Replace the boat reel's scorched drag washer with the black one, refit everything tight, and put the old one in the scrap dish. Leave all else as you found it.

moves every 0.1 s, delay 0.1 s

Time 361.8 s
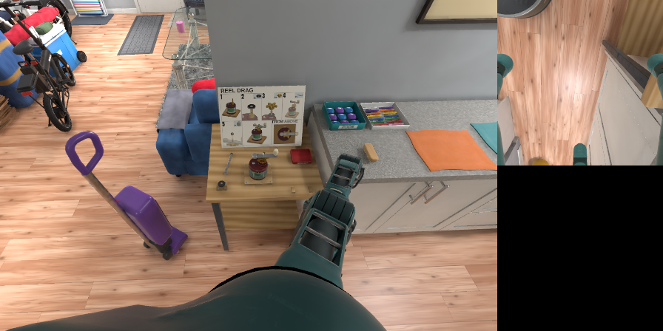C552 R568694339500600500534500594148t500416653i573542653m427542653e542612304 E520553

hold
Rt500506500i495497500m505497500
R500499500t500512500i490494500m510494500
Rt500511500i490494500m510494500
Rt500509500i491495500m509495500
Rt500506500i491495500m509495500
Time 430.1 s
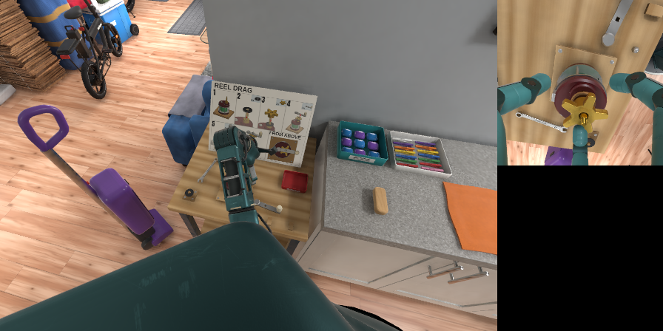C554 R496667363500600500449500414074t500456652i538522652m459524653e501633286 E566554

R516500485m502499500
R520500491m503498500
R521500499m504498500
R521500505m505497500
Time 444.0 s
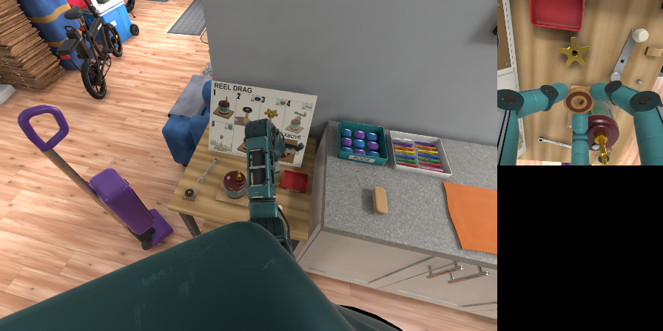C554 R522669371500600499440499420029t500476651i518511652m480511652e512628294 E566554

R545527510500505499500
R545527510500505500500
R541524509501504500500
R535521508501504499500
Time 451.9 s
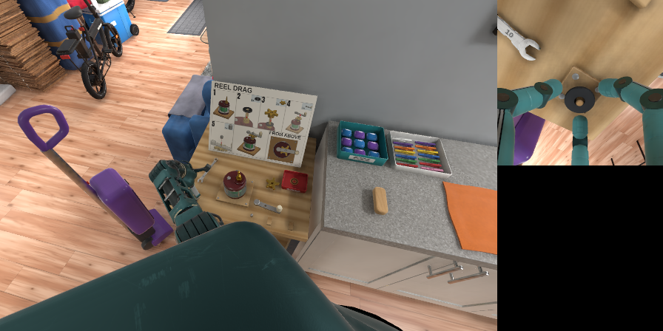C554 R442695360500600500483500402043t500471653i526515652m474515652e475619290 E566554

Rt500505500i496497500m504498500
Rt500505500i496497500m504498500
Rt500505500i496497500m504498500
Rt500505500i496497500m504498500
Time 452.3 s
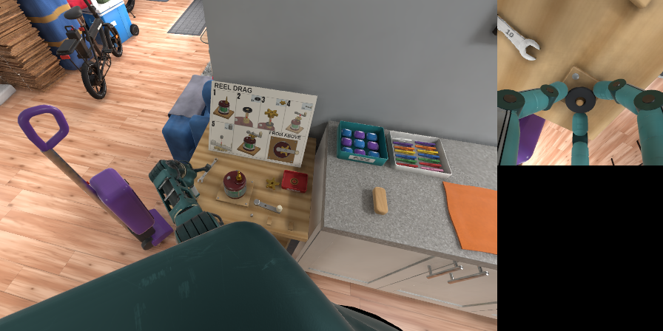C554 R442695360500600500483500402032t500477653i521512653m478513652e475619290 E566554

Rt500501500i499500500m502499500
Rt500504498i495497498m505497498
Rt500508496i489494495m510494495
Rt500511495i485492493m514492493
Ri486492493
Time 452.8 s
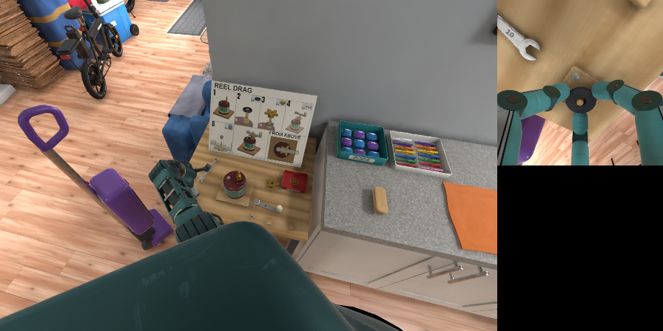C554 R442695360500600500483500402029t500478652i520511652m479512652e475619290 E566554

hold
hold
R501488500
R505475501500501500500
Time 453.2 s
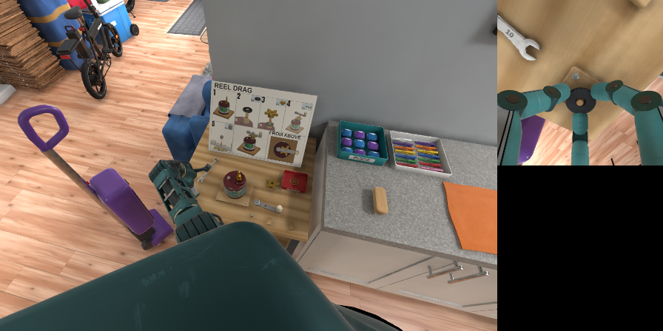C554 R442695360500600500483500402028t500479652i519511652m480512652e475619290 E566554

R520466502500504500500
R536466502499507500500
R546466503499509500500
R549466503500510500500
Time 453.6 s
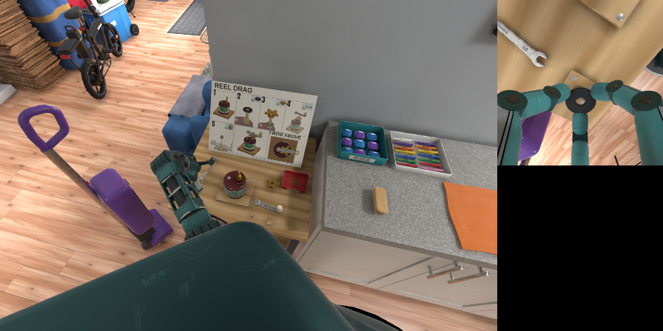C554 R449683361500600500477500403028t500479652i519511652m480512652e481625288 E566554

R550467504500511499500
R550467504499511499500
R550467504499510499500
R550468504499510500500
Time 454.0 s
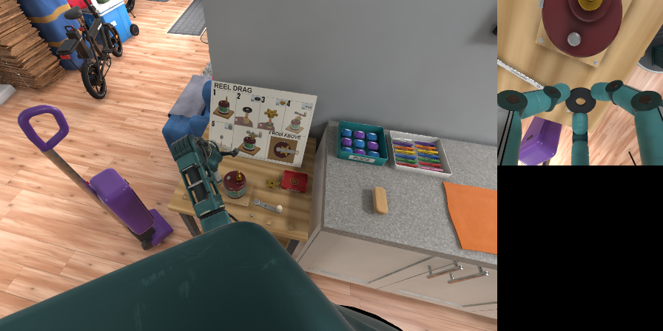C554 R469669362500600501464501407028t500479652i519511652m480512652e489628288 E566554

R547471503499510500500
R541477503500509500500
R526494502500505499500
R512510501500502499500
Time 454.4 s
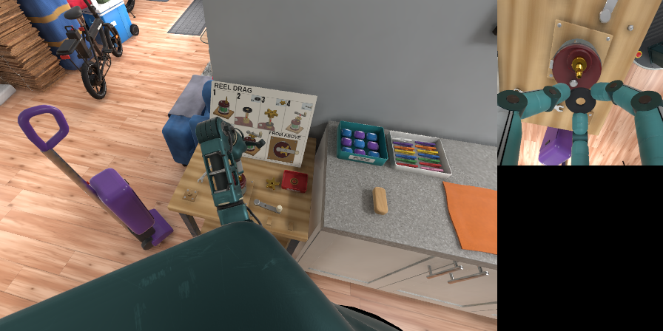C554 R489657364499600501450500413028t500479652i519511652m480512652e497628291 E566554

R503513500
hold
hold
hold
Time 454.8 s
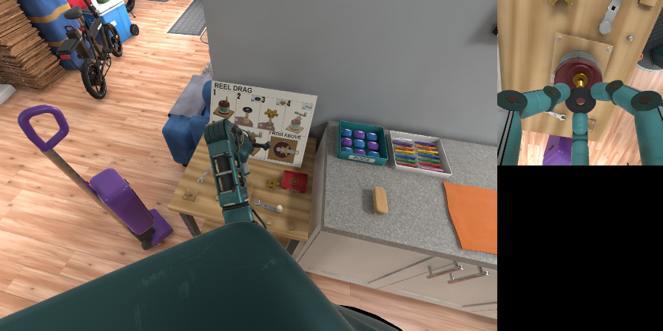C554 R491660364500600500450500414028t500479652i519511652m480512652e498629290 E566554

R500501500
R500504500
R500506500
R500506500
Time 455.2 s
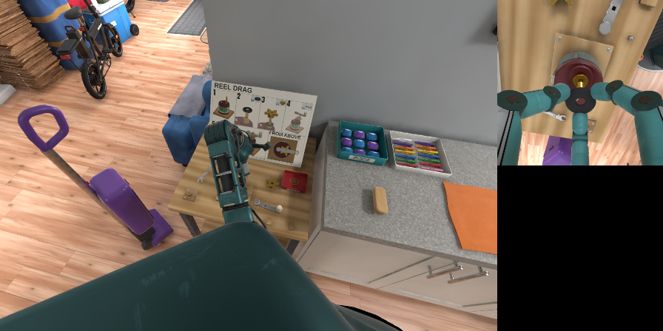C554 R491662364500600500450500414028t500479652i519511652m480512652e498629290 E566554

R500505500
R500506500
R500506500
R500506500
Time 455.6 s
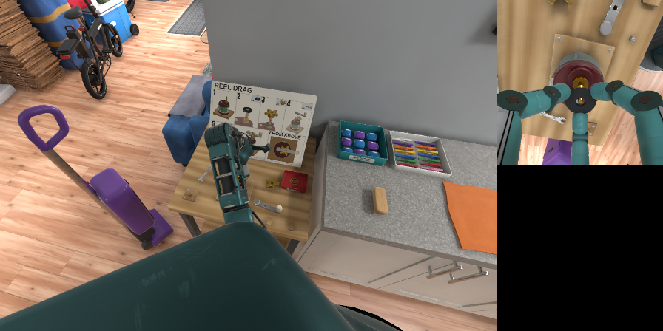C554 R491664364500600500450500414028t500479652i519511652m480512652e498630290 E566554

R500505500
R500504499
R500504499
R500503500
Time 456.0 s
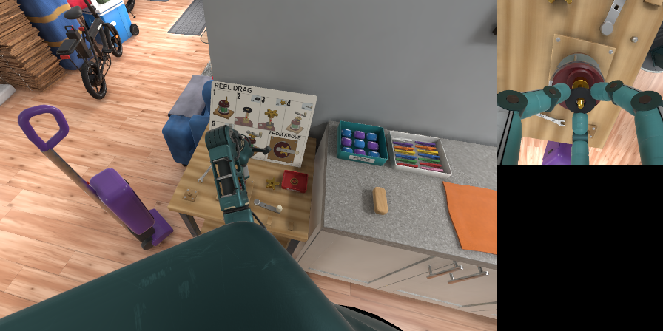C554 R491666364500600500450500414028t500479652i519511652m480512652e498630289 E566554

R500503500
R500504500
R501506500
R501506500
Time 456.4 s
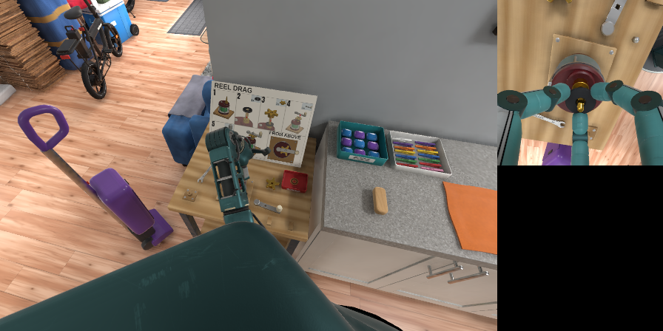C554 R491668364500600500450500414028t500479652i519511652m480512652e498631288 E566554

R500506500
R500505500
R500505500
R500505500
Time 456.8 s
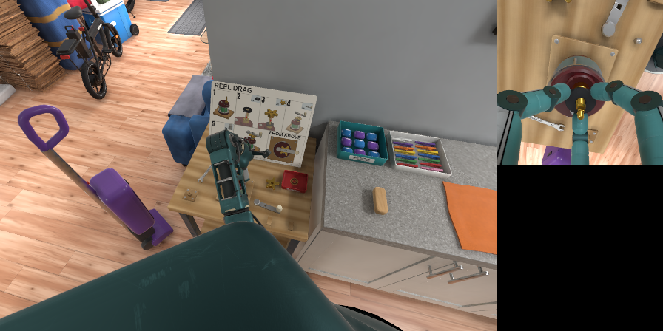C554 R491670364500600500450500414028t500479652i519511652m480512652e499631288 E566554

R500506500
R500506500
R500506500
hold
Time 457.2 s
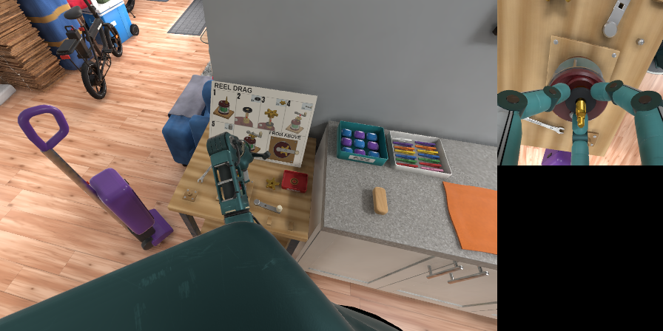C554 R491673364500600500450500414028t500479652i519511652m480512652e499631287 E566554

R500501499
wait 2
Rt500508497i490494495m510494496
R500499500t500503499i496498499m504497499
R500498500t500499500i501500500m499500500
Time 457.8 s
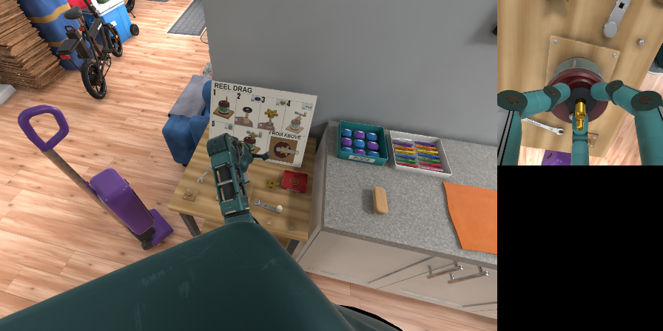C554 R491673364500600500450500414029t500478652i520511652m479512652e499632287 E566554

R500495500t500499500
R500485500t500498500i501501500m499501500
R500471500t500498500i502501500m498501500
R501456500t500494500i505503500m495503500
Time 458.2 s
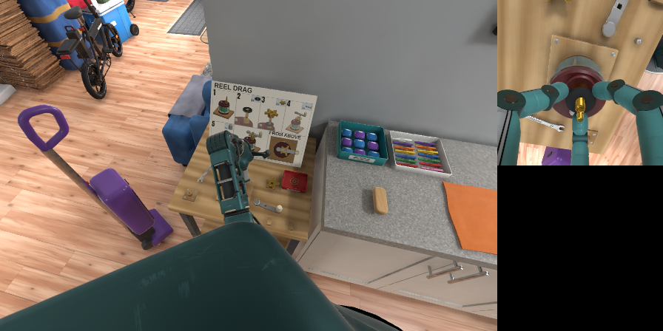C554 R491667364500600500450500414033t500476652i521512653m478513652e498630288 E566554

R504451501499501500500t500490500i509505500m491505500
R518472504499504500500t500491500m494504500
R532500506499507500500
R540526507499509500500
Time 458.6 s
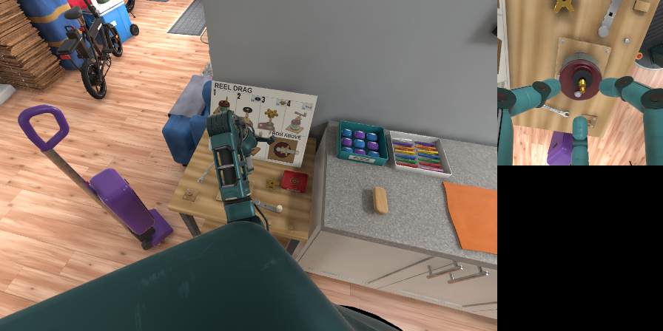C554 R498655366500600500445500416052t500466652i530517653m470517652e501627293 E566554

R540539507500509500500t500499500
R539546507500509500500
R538545507501509500500
R535542507501508500500
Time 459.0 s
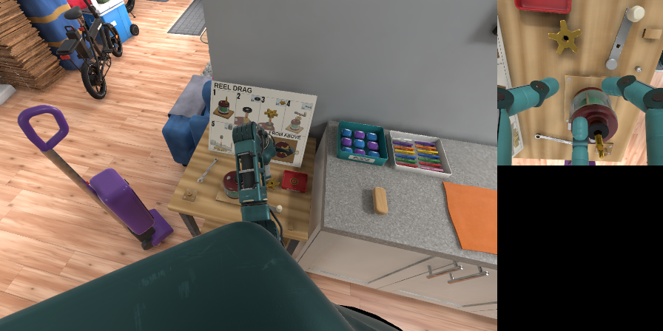C554 R511670368500600499436499423053t500465653i530517653m470517652e506629292 E566554

R531538506501507499500
R522532504501505499500
R512525502
R504514501
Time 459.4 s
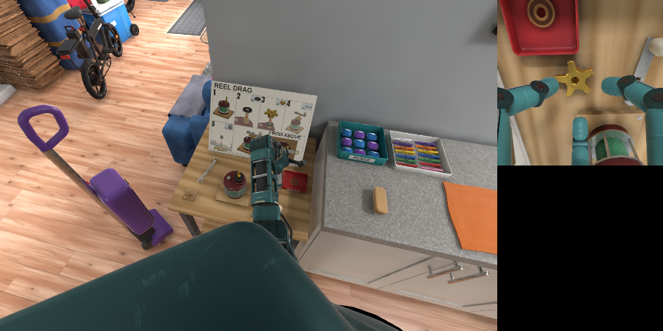C554 R522685371500600499430500429053t500465653i530518653m470517652e511629292 E566554

hold
hold
R500500500500500500500
hold
hold
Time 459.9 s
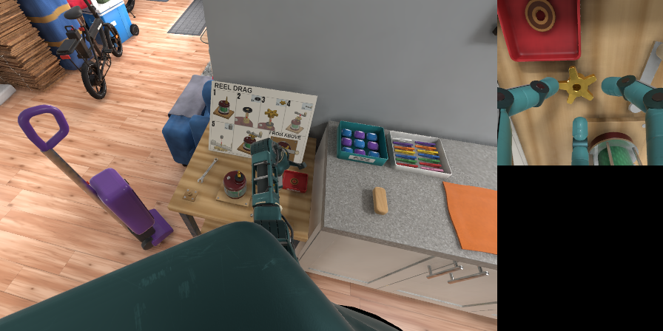C554 R523687371500600500430500429053t500465653i530518653m470517652e512629292 E566554

R501509498
R502519497
R502523497
R501518499
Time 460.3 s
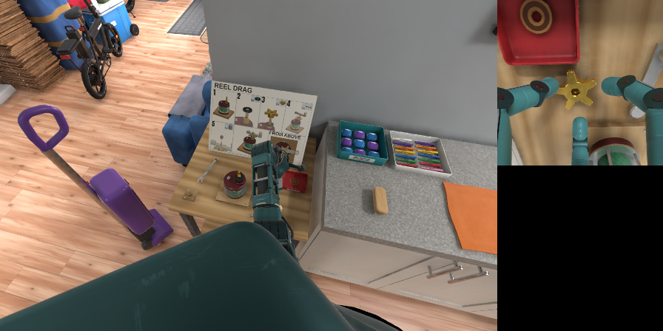C554 R524692370500600500430500429053t500465653i530518653m470517652e512629292 E566554

R500511500
hold
hold
hold
